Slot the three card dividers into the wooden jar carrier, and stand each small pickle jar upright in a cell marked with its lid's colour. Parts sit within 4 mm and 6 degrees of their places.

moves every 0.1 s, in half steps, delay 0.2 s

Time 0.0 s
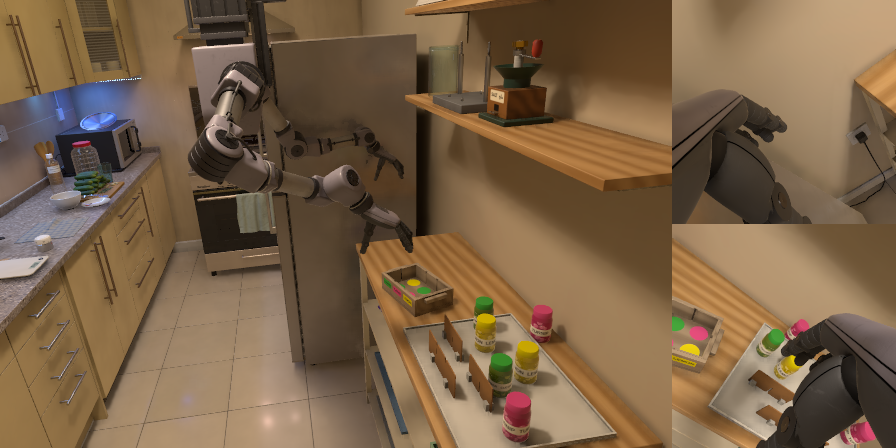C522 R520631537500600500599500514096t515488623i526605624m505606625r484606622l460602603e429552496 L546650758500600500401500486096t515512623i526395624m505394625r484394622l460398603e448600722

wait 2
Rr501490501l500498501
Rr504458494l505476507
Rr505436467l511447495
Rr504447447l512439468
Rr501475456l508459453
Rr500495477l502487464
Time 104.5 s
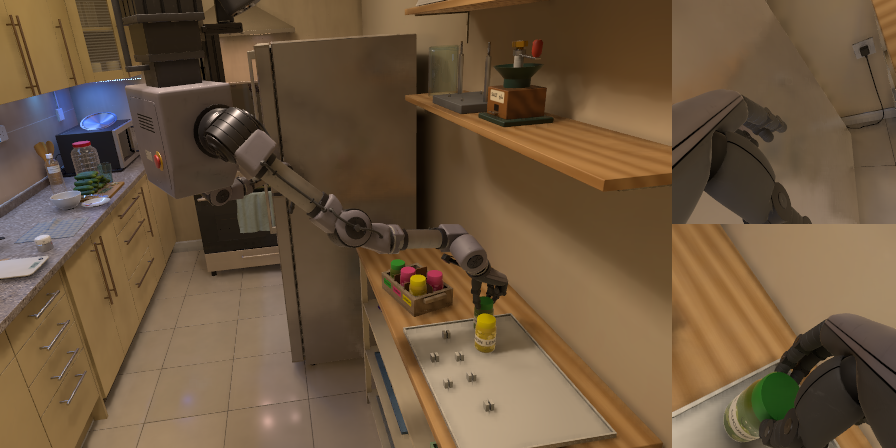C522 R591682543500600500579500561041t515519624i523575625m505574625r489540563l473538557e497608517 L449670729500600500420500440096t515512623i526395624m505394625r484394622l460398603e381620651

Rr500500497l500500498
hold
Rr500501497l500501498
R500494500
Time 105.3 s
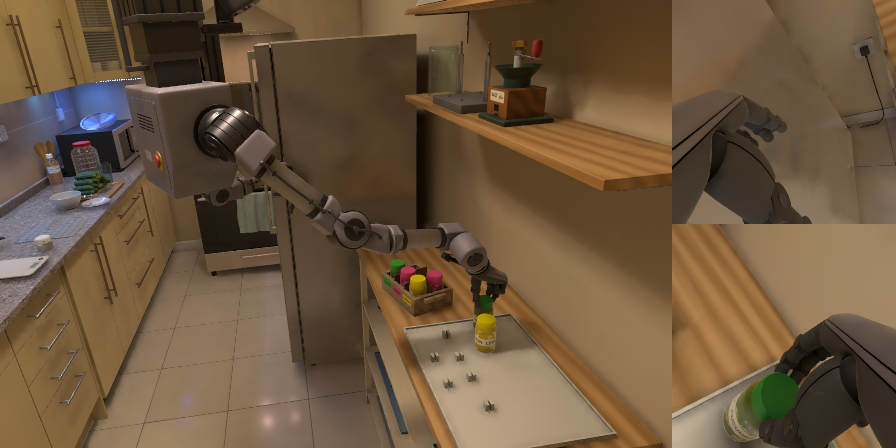C522 R591679543500600500579500561040t515519624i523575625m505574625r488541557l473539553e497608516 L449670729500600500420500440096t515512623i526395624m505394625r484394622l460398603e381620651

R486400528500496500500
R473412550500490502500
R459430568500480502500
R450452582500472502500
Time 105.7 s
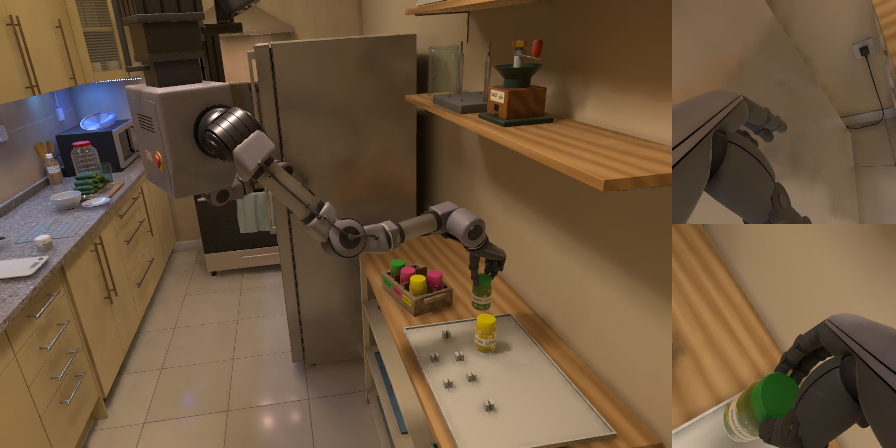C522 R589661547500600500578500563040t515519624i523574625m505574625r488542557l472540551e493611510 L449670729500600500420500440096t515512623i526395624m505394625r484394622l460398603e381620651

R444470592500470500500
R443482598502468500500
R441490597502468501500
R443490596500468502500
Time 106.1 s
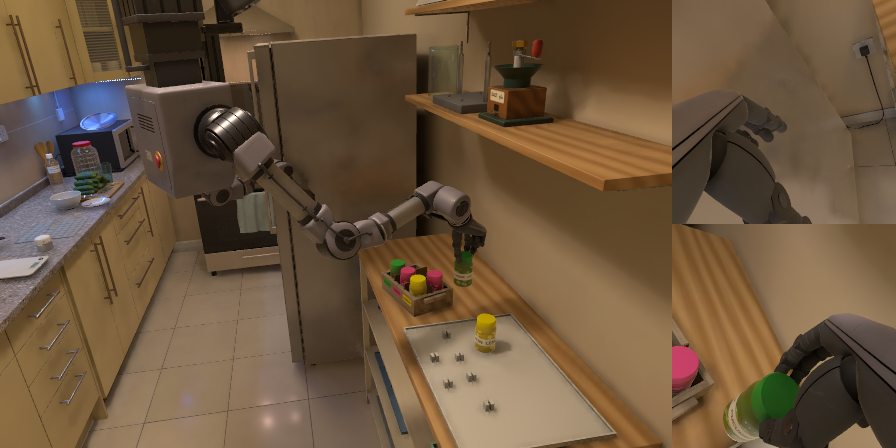C522 R579653564500600499565500576040t515519624i523574625m505574625r488542557l472540551e490614515 L449670729500600500420500440096t515512623i526395624m505394625r484394622l460398603e381620651

R442490594500468500500
R445494596500470500500
R445500589500476500500
R454512575500484502500
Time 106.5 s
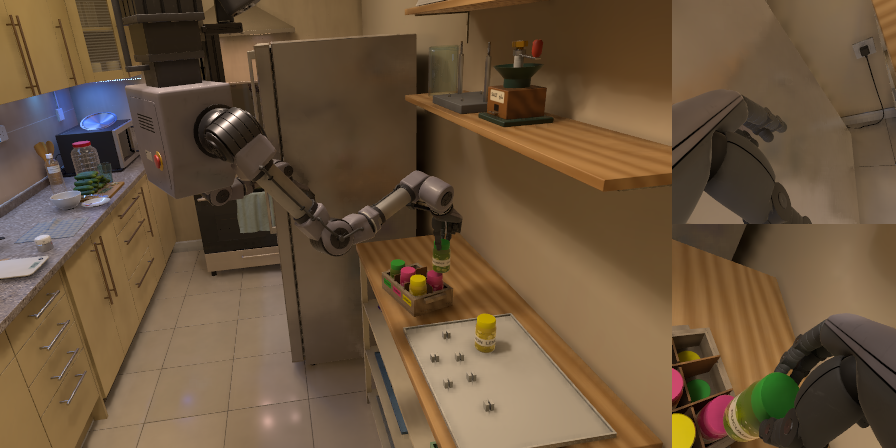C522 R567651583500600500546500589040t515519624i523574625m505574625r488542557l472540551e486617527 L449670729500600500420500440096t515512623i526395624m505394625r484394622l460398603e381620651

R468528553500492502500
R481538531
R491534514
R497522505
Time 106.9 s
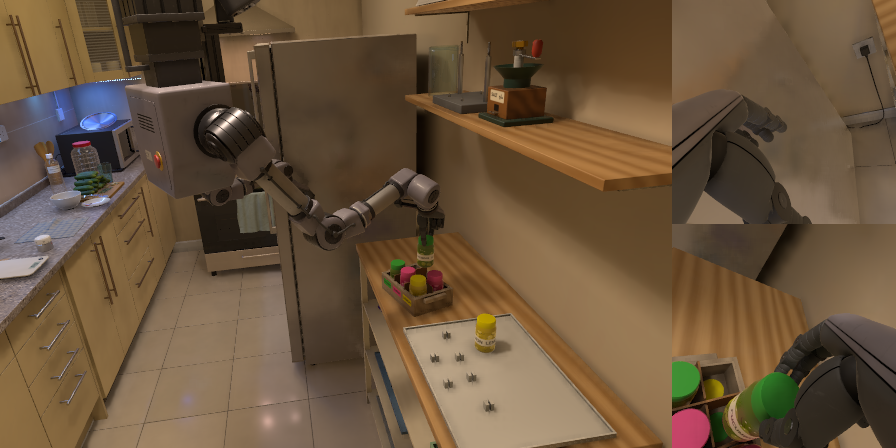C522 R558655597499600500537501593040t515519624i523574625m505574625r488542557l472540551e481617539 L449670729500600500420500440096t515512623i526395624m505394625r484394622l460398603e381620651

R500508500
R502500500
hold
hold
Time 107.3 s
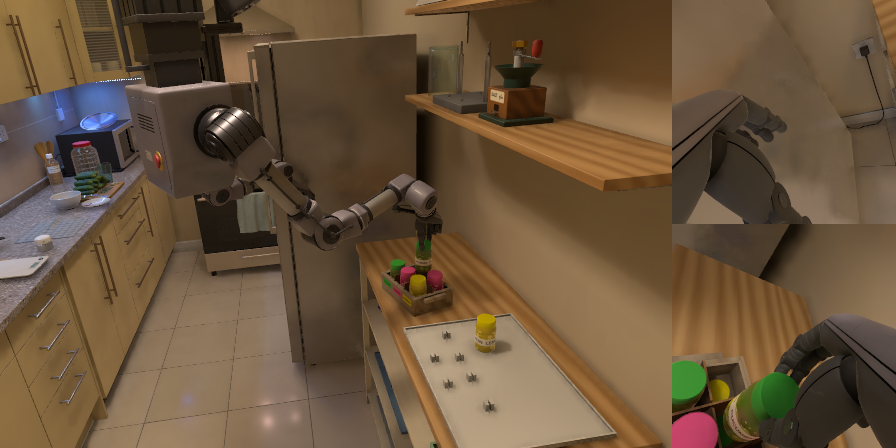C522 R557659598499600500537501593040t515519624i523574625m505574625r488542557l472540551e479618540 L449670729500600500420500440096t515512623i526395624m505394625r484394622l460398603e381620651

hold
hold
hold
R502498500
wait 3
R500506502
R502516501
R502522501
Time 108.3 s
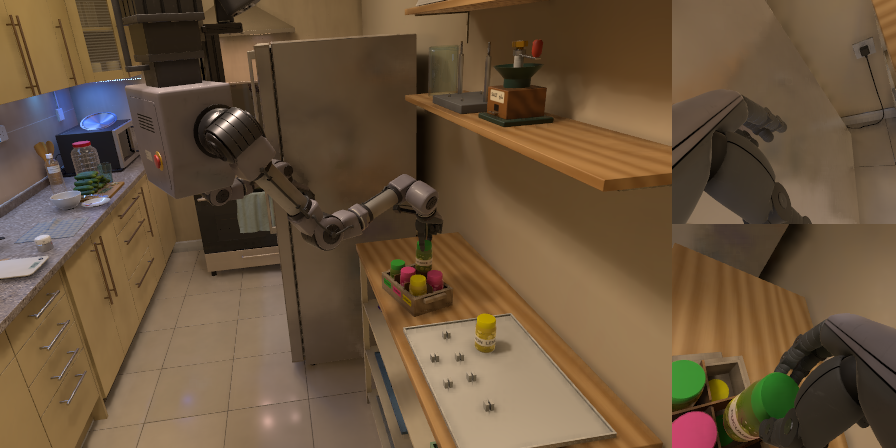C522 R558659598499600500537501593040t515519624i523574625m505574625r488542557l472540551e480618540 L449670729500600500420500440096t515512623i526395624m505394625r484394622l460398603e381620651

R502524500
R500532500
R498540500
R498548500
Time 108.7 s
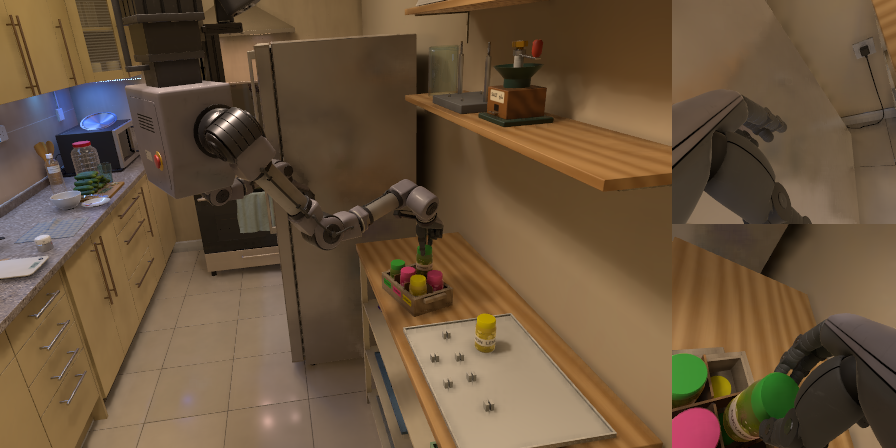C522 R558664598499600500537501593040t515519624i523574625m505574625r488542557l472540551e480618540 L449670729500600500420500440096t515512623i526395624m505394625r484394622l460398603e381620651

R500550500
R502548500
R502538500
R502526500
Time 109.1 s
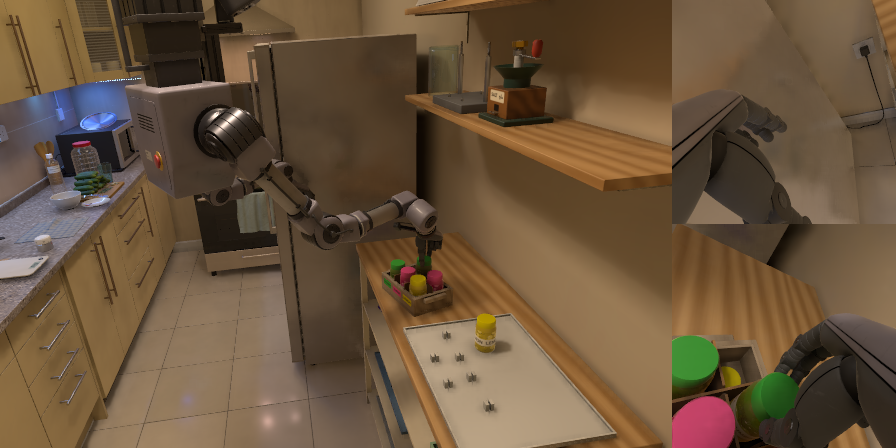C522 R558675598499600500537501593040t515519624i523574625m505574625r488542557l472540551e479618541 L449670729500600500420500440096t515512623i526395624m505394625r484394622l460398603e381620651

R500514500
R500506500
hold
hold
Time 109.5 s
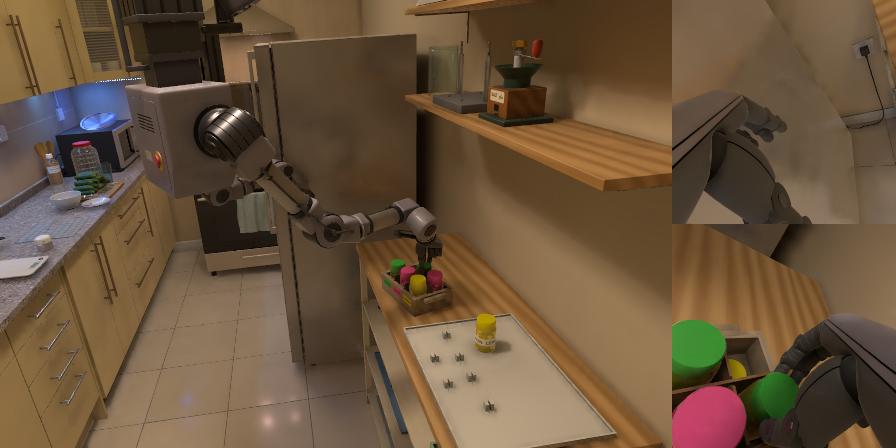C522 R558680598499600500537501593040t515519624i523574625m505574625r488542557l472540551e480617541 L449670729500600500420500440096t515512623i526395624m505394625r484394622l460398603e381620651

R500500500t503523495i499489498m500488497
Rt500499500i500499500m500499500
Ri500501500m500501500
hold
Rt500501500i500501500m500501500
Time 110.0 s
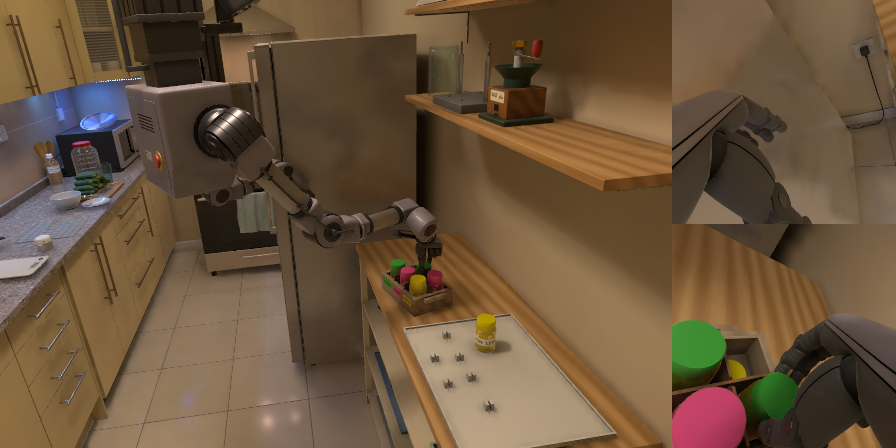C522 R558680599499600500537500593043t515516625i523575625m505574626r488542557l472540551e480617541 L449670729500600500420500440096t515512623i526395624m505394625r484394622l460398603e381620651

Rt500500499i500501500m500501500
Rt500496500i500505500m500505500
Rt500492500i501509500m500508500r500499504l500499504
R500498500t500494500i501507500m500506500r500498506
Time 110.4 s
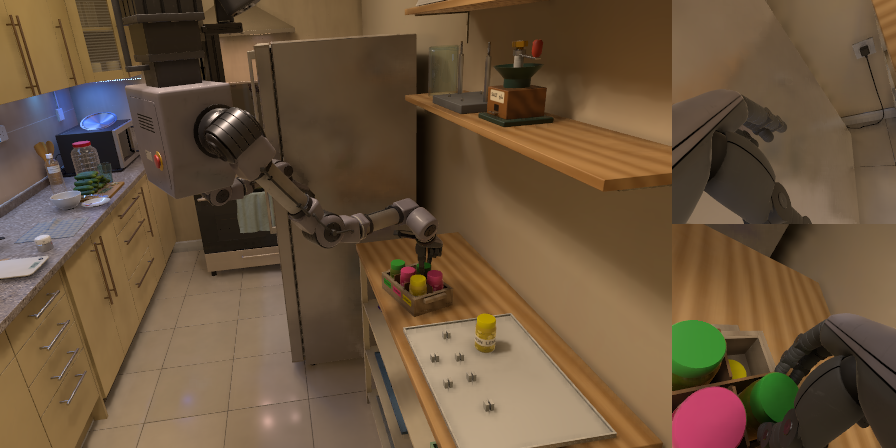C522 R558680599499600500537501593046t515515624i523577625m505576626r488542557l472540551e480617541 L449670729500600500420500440096t515512623i526395624m505394625r484394622l460398603e381620651

Rt500499500i500501500m500501500r500498507l500499505
R500486498t500499500i500502500m500502500r500499505l500499504
R501466498t500497500i500505500m500505500r500500504l500499504
R508456482i500505500
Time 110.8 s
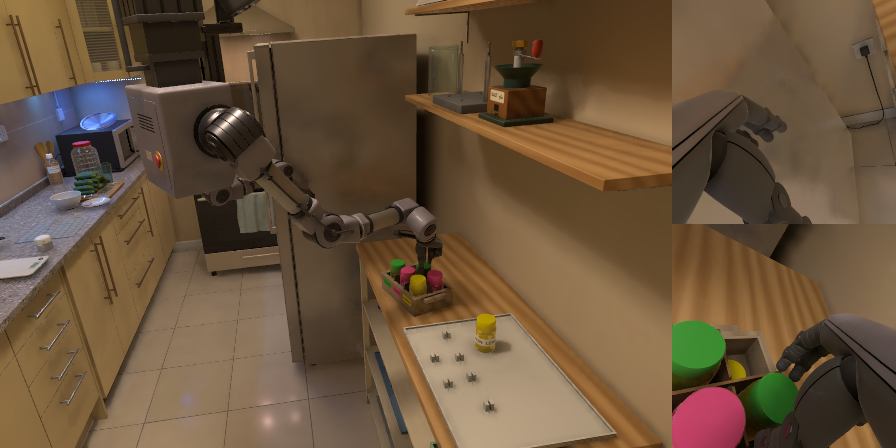C522 R558680598499600500537501593058t515510624i524583625m505582626r489540563l473539556e480617541 L449670729500600500420500440096t515512623i526395624m505394625r484394622l460398603e381620651

R517458459i500502500
R526474430500506500500
R534486412500514500500
R537498398500520500500
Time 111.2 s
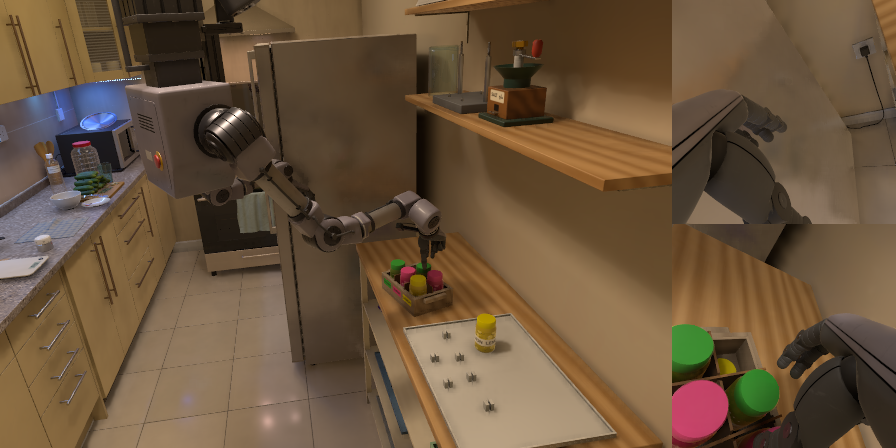C522 R560671593500600500537500593066t515507624i524588625m505587626r489540566l473538559e480618538 L449670729500600500420500440096t515512623i526395624m505394625r484394622l460398603e381620651

R537504398500524500500
R539506398500526500500
R540506400500526500500
R539506396500526500500
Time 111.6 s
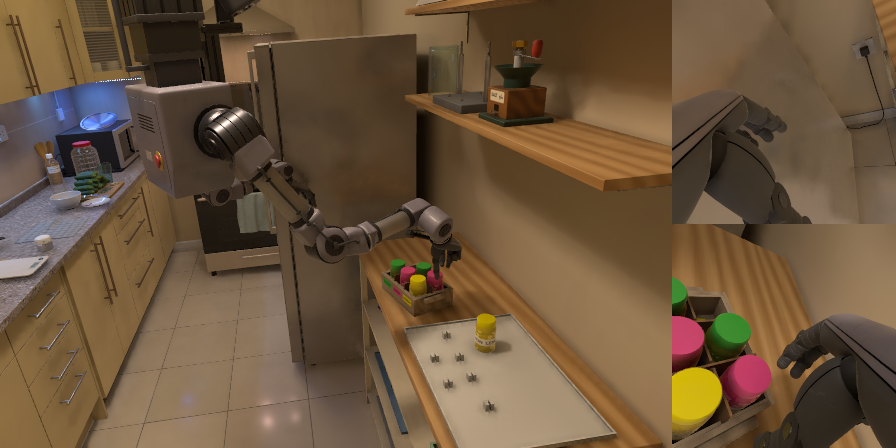C522 R568671572500600500551500586066t515506624i524588625m505587626r489540566l473538559e482620523 L449670729500600500420500440096t515512623i526395624m505394625r484394622l460398603e381620651

R537506398500526500500
R537506398500526500500
R539508398500526498500
R538506400500524498500
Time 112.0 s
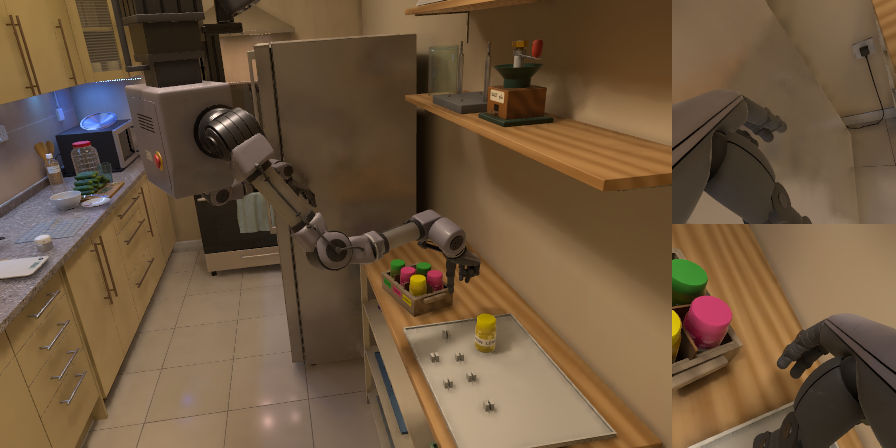C522 R575672551499600500566500575066t515506624i524588625m505587626r489540566l473538559e484618508 L449670729500600500420500440096t515512623i526395624m505394625r484394622l460398603e381620651

R535506405500520500500
R530504421500514500500
R525504434500510500500
R519502452
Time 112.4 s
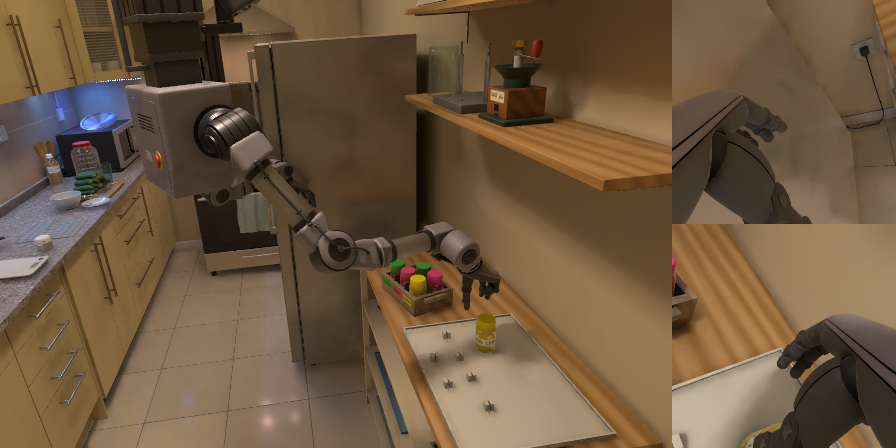C522 R583673531500600500577500564066t515506624i524588625m505587626r489540566l473538559e487614497 L449670729500600500420500440096t515512623i526395624m505394625r484394622l460398603e381620651

R512502466
R507502480
hold
hold
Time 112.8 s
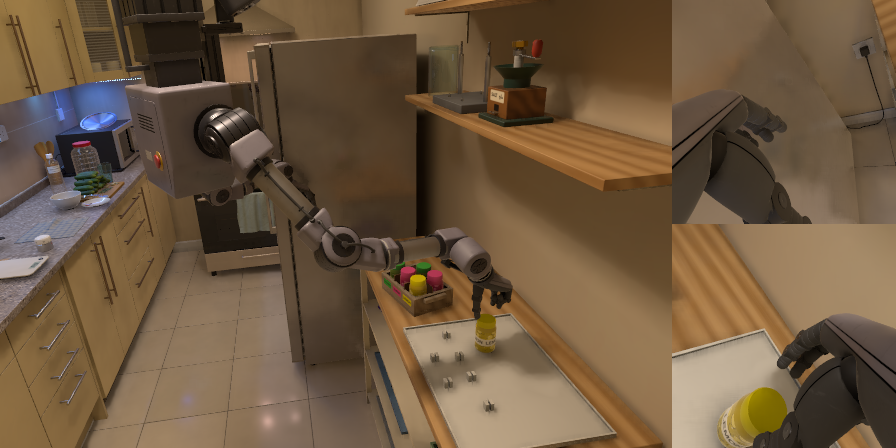C522 R587674522500600500579500562066t515506624i524588625m505587626r489540566l473538559e490610494 L449670729500600500420500440096t515512623i526395624m505394625r484394622l460398603e381620651

hold
R500516500t500503500i500497500m500497500
R498534500500500498500t500507500i499494500m500494500
R499538502t500510500i499491500m500491500
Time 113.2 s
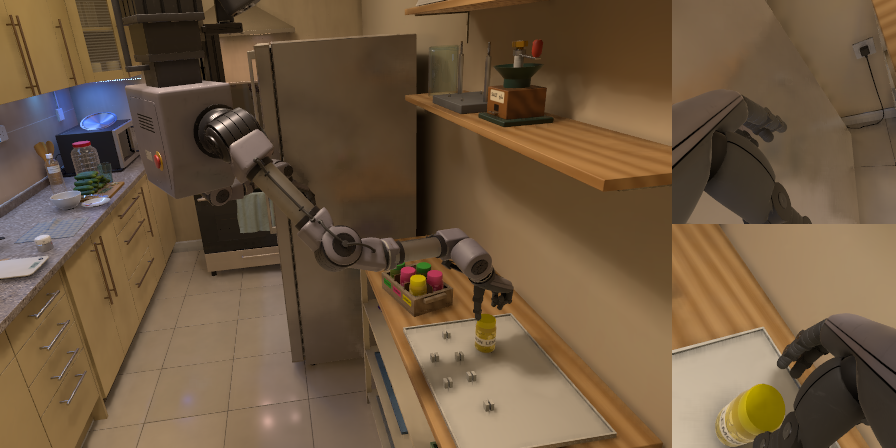C522 R587674521500600500579500562066t515507624i524587625m505587626r489540566l473538559e490610493 L449670729500600500420500440096t515512623i526395624m505394625r484394622l460398603e381620651

R498530500t500511500i499490500m500489500
R500516500t500511500i499489500m500489500
R500506500t500498500i499489500m500489500
Rt501506499i500498499m500498498
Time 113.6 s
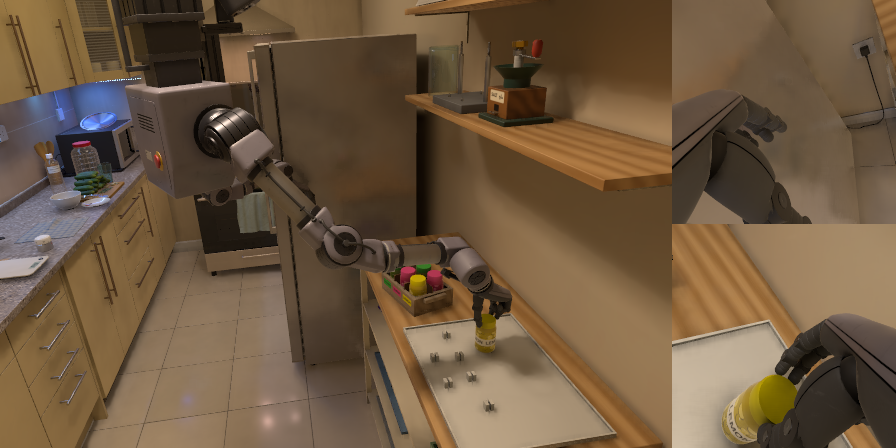C522 R586681521500600500579500562046t515516624i523577625m505577626r489540566l473538559e491611497 L449670729500600500420500440096t515512623i526395624m505394625r484394622l460398603e381620651

Rt502524495i499491498m500491496r500500497l500500498
Rt504543487i499486496m500487494
Rt504542485i499481495m500482493r500500497l500500497
Rt505543484i498477494m500478492r500500497
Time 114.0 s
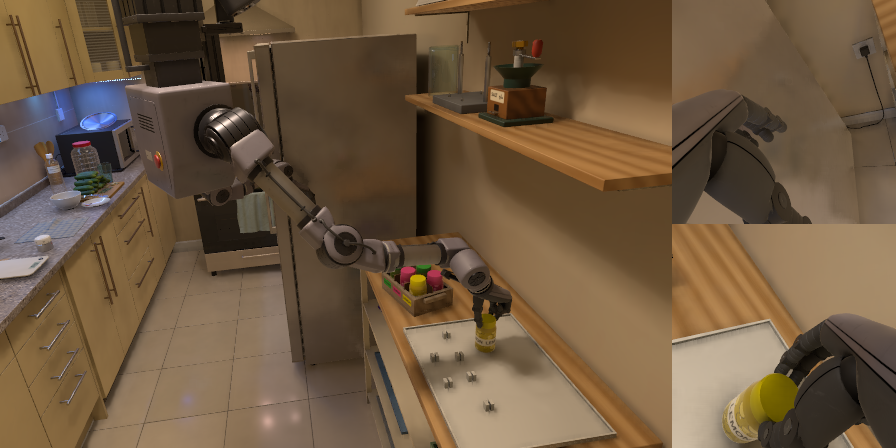C522 R587681521501600500579500562042t515518624i523575625m505574625r489540565l473538558e491611497 L449670729500600500420500440096t515512623i526395624m505394625r484394622l460398603e381620651

Rr500500497l500500498
Rl500500498
Rr500500497l500500498
hold
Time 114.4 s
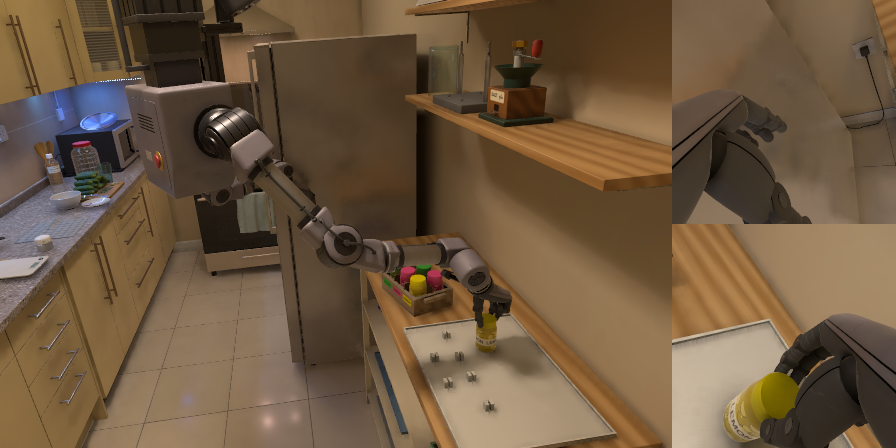C522 R587681521501600500579500562040t514519624i523575625m505574625r489540561l473538556e491611497 L449670729500600500420500440096t515512623i526395624m505394625r484394622l460398603e381620651

Rr500501497l500501498
hold
R498502499
Rr500501499l500501498
hold
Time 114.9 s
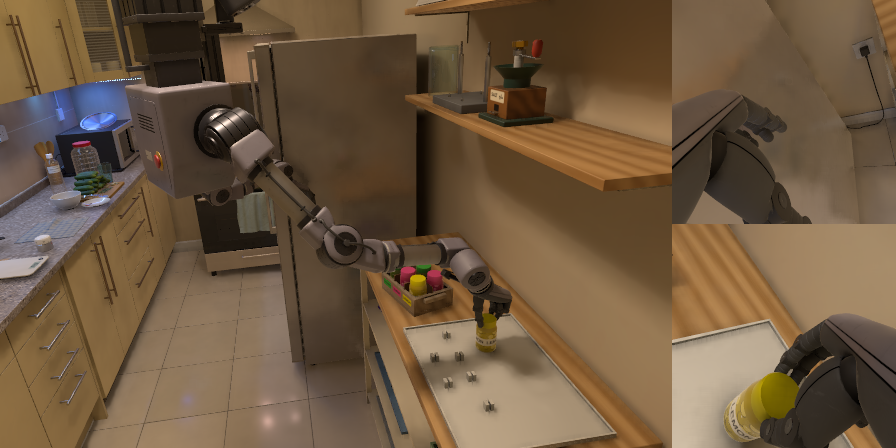C522 R587681521501600500579500562040t514519624i523575625m505574625r488541557l473538553e491611497 L449670729500600500420500440096t515512623i526395624m505394625r484394622l460398603e381620651

hold
R498490500
R498474500
R500446502
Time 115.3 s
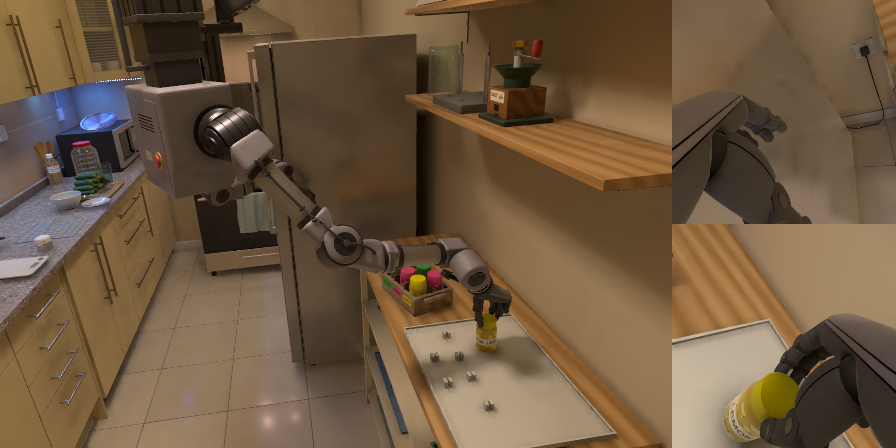C522 R586681521501600500579500562040t514519624i523575625m505574625r488542556l472539551e491611497 L449670729500600500420500440096t515512623i526395624m505394625r484394622l460398603e381620651

R501420504
R496406519
R487404538500498500500
R477418565500492502500
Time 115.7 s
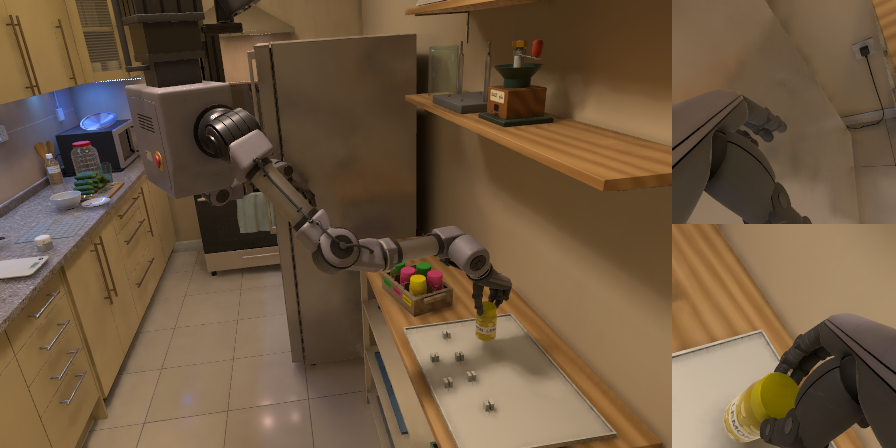C522 R586670522501600500579500561040t514519624i523575625m505574625r488542556l472539551e489610491 L449670729500600500420500440096t515512623i526395624m505394625r484394622l460398603e381620651

R470442581500488502500
R463464595500484502500
R462480600500480500500
R461488604500478500500
